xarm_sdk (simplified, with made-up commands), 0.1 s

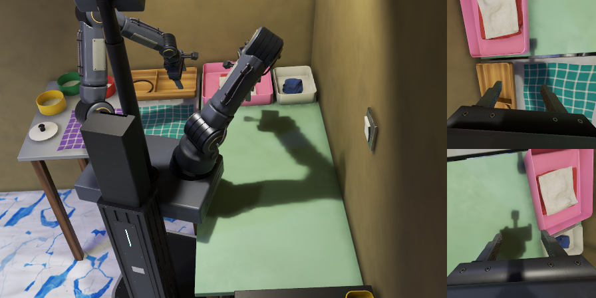R 473 -240 185, 33 11 -94, 93 11 34, 76. L 475 46 199, 39 0 -92, -91 -13 -39, 76. Base. Camera -1075 -670 1368, 69 25 -68, 29 -96 -6
right.set_servo_cartesian([473.1, -239.6, 184.5, 160.0, -3.6, 98.2])
right.set_gripper_position(585)
left.set_servo_cartesian([475.1, 45.7, 199.2, -157.0, -3.0, -83.1])
left.set_gripper_position(587)
base.move(0.0, 0.0, 0.0)

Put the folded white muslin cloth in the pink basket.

right.set_servo_cartesian([430.1, -252.6, 179.0, 163.6, -3.9, 95.0])
right.set_gripper_position(631)
left.set_servo_cartesian([443.7, 87.8, 200.9, -159.1, -2.6, -85.5])
left.set_gripper_position(634)
